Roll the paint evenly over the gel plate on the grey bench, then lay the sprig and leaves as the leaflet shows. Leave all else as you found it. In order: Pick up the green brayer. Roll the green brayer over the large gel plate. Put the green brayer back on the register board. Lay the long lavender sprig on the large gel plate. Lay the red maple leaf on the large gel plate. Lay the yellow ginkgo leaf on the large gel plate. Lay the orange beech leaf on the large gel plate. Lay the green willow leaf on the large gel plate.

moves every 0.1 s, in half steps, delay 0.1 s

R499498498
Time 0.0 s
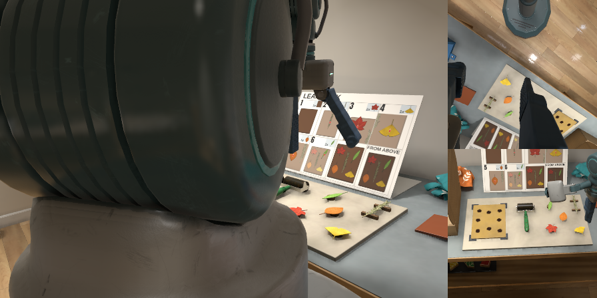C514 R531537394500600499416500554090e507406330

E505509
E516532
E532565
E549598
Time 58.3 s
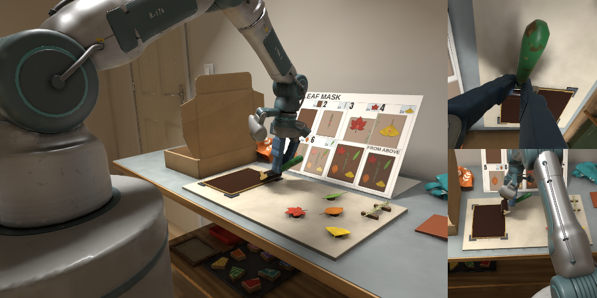C514 R535579488484599503415488448013e497455429

R500478491498522499500
R501478489498532499500
R502488486500538500500
R503494484499540502500
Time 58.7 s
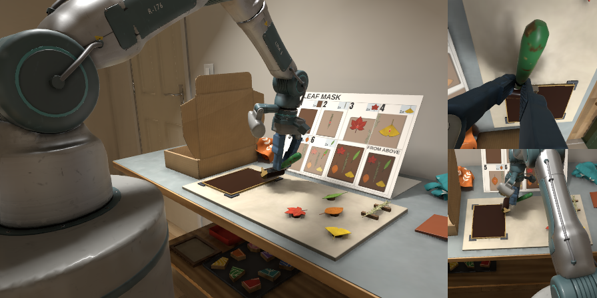C514 R536576486486599505406488469014e497451426

R504496485500542502500
R503496484498542500500
R501496484500542500500
R502496484500542500500
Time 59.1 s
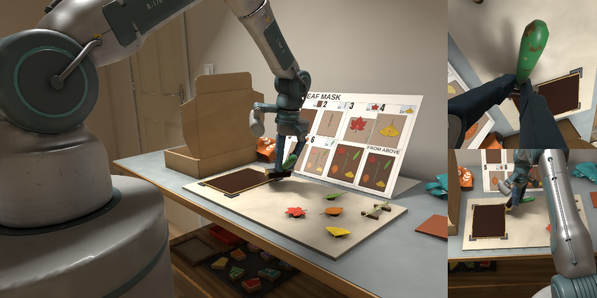C514 R537576483487599509401487500014e497448424

R503498484498542502500
R504496485498542502500
R504496484500542500500
R503496484500542500500
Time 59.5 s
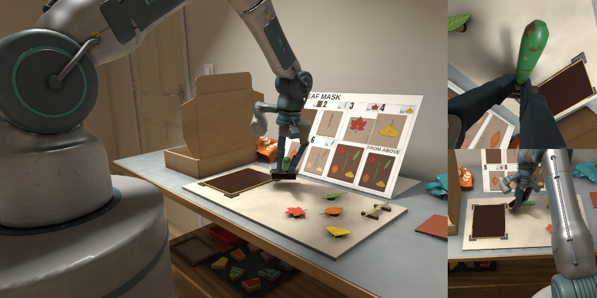C514 R538576480490599512406486532014e497446421

R502496484500542500500
R503496485500542500500
R503496486500542500500
R502498483503542500500
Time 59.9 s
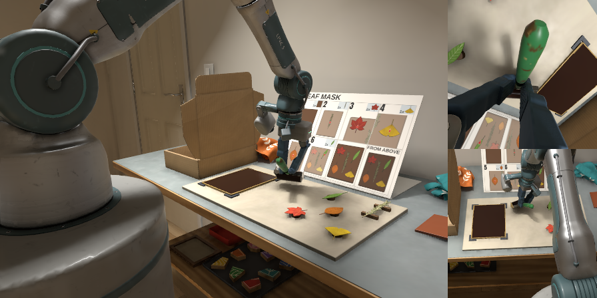C514 R539575477494599514422486560014e497443419

R502500485506540497500
R501506487511538491500
R496512492517534482500
R494518494516522470500
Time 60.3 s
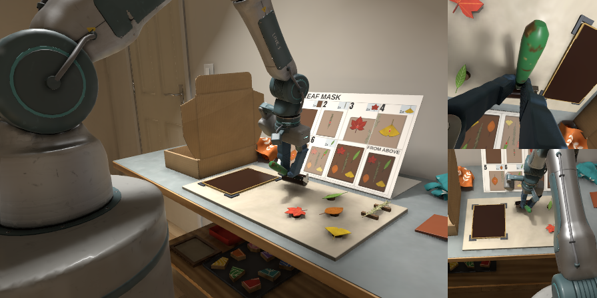C514 R540578474505597523441484579014e495439417

R495520493514510460500
R495516497516504463500
R494514499517502468500
R495516497522500471500
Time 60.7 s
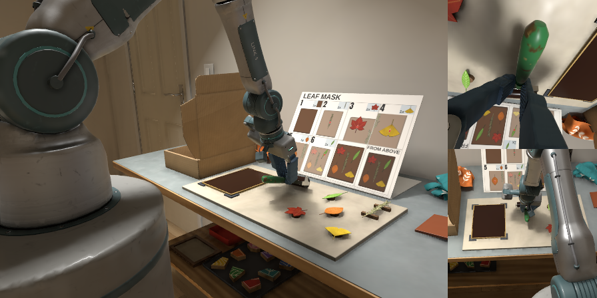C514 R539582474531589533442490581014e491438420

R498516499530500473500
R498514499530500477500
R496512498526500485500
R498508499518500492500
